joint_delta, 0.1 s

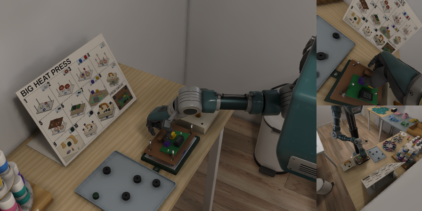R joints 8 29 -27 102 7 -65 40, 503 -172 77, -1 -1 -100, 99 -10 -1, 23, tips 14 20 124, 15 72 125, 6 44 74, -10 40 66, -22 39 60. Torso joints 843. Base. Camera 73 631 1024, 35 -66 -66, -88 -47 -1

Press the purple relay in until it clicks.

R490504503519488494506495t501504500i500496500m500500500r500500500l500500500 B500500500
